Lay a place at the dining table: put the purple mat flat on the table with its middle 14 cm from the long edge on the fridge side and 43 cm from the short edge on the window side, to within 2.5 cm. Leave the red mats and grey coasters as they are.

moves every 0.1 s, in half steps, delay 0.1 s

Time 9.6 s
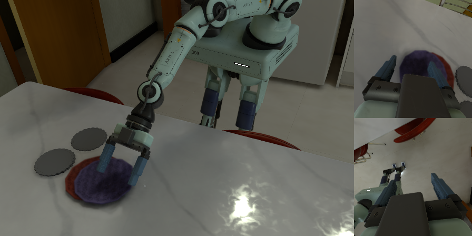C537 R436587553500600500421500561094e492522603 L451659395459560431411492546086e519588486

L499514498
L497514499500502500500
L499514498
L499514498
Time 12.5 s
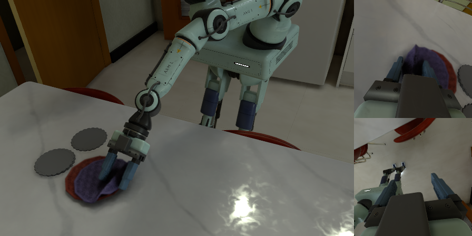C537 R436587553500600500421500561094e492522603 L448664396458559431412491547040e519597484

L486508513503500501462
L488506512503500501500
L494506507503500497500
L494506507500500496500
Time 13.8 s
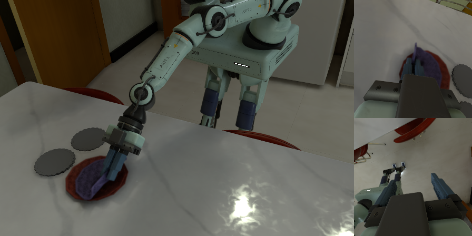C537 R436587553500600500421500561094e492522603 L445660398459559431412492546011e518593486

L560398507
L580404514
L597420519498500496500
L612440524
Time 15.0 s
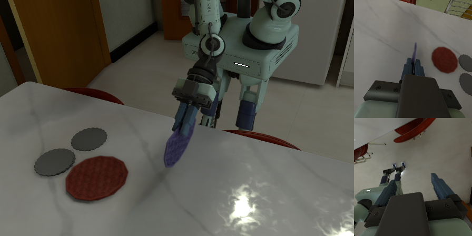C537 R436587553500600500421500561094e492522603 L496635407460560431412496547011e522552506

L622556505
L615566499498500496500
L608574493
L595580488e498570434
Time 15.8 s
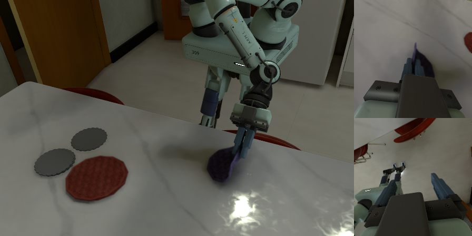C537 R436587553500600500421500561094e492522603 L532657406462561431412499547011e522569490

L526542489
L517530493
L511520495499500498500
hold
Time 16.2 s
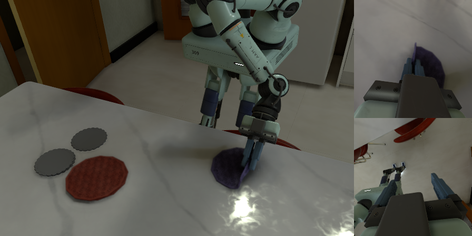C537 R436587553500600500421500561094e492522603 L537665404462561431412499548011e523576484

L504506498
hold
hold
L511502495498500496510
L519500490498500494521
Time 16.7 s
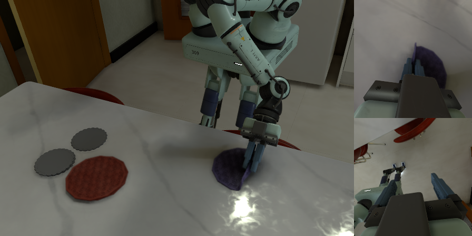C537 R436587553500600500421500561094e492522603 L538666404462561430412499548011e523577483

L528498484e505508491
L532496482498498496526
L534496483
L528496484499500498523
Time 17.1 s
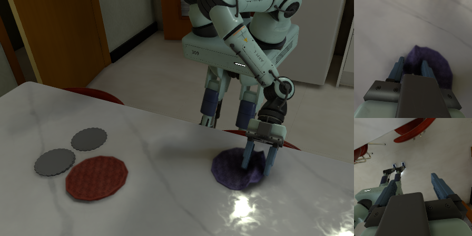C537 R436587553500600500421500561094e492522603 L542666401464561430412502547059e525579481

L524490485
L519486490499500498512
L511472495499500498500
L509458501e502468510
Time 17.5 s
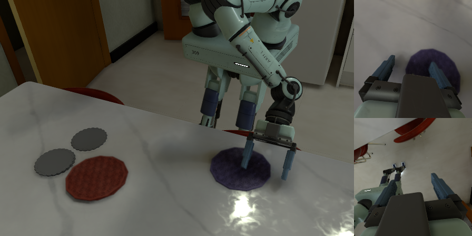C537 R436587553500600500421500561094e492522603 L546664399464561429412503547094e527578479

L508436514e502448521
L513420525e504432531
L521416539e509426535
L526424546e510430535
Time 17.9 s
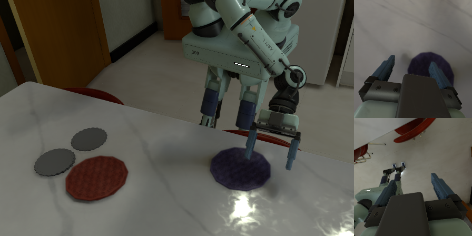C537 R436587553500600500421500561094e492522603 L548655401464561429412504547094e528570482

L525442544e508444529
L520460537e507460521
L512480523
L505492511
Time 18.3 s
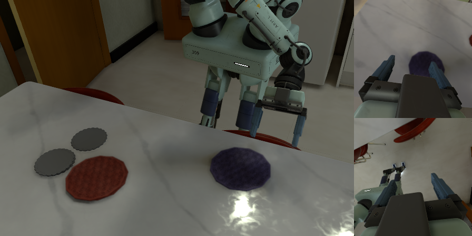C537 R436587553500600500421500561094e492522603 L552643408465561429412504547094e529560487

hold
hold
hold
hold
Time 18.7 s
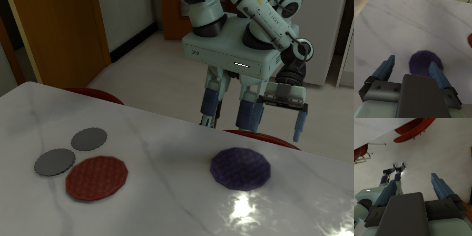C537 R436587553500600500421500561094e492522603 L553642410464561429412504547094e529558488

hold
hold
hold
hold
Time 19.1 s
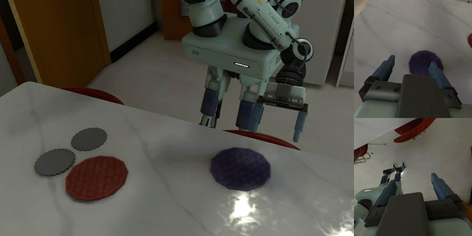C537 R436587553500600500421500561094e492522603 L553642409464561429412504547094e529559488

hold
hold
hold
hold
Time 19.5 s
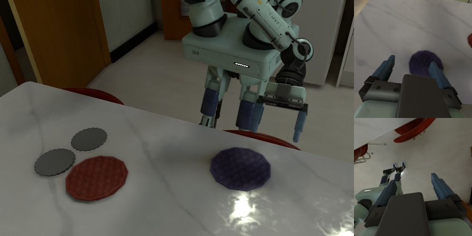C537 R436587553500600500421500561094e492522603 L553642409464561429412504547094e529559488

done
